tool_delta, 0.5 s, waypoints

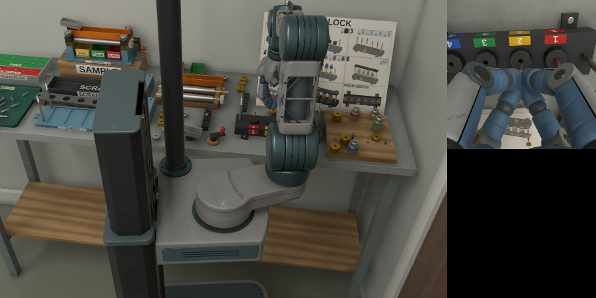R 173 857 1214, 0 100 1, -59 -1 81, 1, tips 0 -10 157, 9 0 158, 0 10 158, -10 0 158. Base. Camera 963, 2 65 76, 100 -3 0

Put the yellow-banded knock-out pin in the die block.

R500499513500500500499t500510495i485500491m500483491r515500491 B500500500
